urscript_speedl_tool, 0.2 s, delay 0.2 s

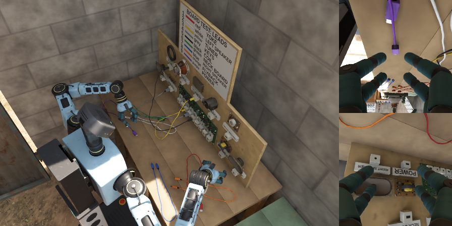R 215 1162 664, 43 69 58, -80 0 61, 65, tips 19 -41 131, 19 41 131, -19 41 131, -19 -41 131. L -229 1241 1031, 30 85 -43, 82 0 57, 26, tips 19 21 131, 19 -22 131, -19 -22 131, -19 22 131. Base. Camera 1318, 0 75 66, 100 0 0

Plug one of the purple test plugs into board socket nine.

speedl(in_tool([0.000, 0.000, 0.000, 0.00, 0.00, 0.00]), a=5) # right
rq_move(106) # right
set_thumb([0.000, 0.000, 0.000]) # right
set_index([0.000, 0.000, 0.000]) # right
set_middle([0.000, 0.000, 0.000]) # right
set_ring([0.000, 0.000, 0.000]) # right
speedl(in_tool([0.008, -0.002, 0.073, -0.04, -0.61, -0.03]), a=5) # left
rq_move(196) # left
set_thumb([0.000, 0.000, 0.000]) # left
set_index([0.000, 0.000, 0.000]) # left
set_middle([0.000, 0.000, 0.000]) # left
set_ring([0.000, 0.000, 0.000]) # left
set_base([0.000, 0.000, 0.00])
